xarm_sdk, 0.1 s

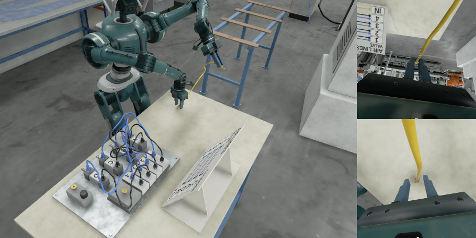R 384 76 31, 1 6 -100, 97 -23 0, 35. L 582 127 369, 67 -3 -74, 5 100 1, 11. Base. Camera 1096 -982 1038, -42 62 -66, 80 60 6
right.set_servo_cartesian([383.8, 75.8, 31.1, -179.9, -3.4, 76.5])
right.set_gripper_position(273)
left.set_servo_cartesian([581.7, 126.7, 369.2, 179.5, 42.4, 176.9])
left.set_gripper_position(88)
base.move(0.0, 0.0, 0.0)

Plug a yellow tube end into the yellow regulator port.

right.set_servo_cartesian([383.6, 75.9, 31.4, -179.9, -3.4, 76.5])
right.set_gripper_position(3)
left.set_servo_cartesian([581.7, 126.5, 369.2, 179.5, 42.3, 176.9])
left.set_gripper_position(3)
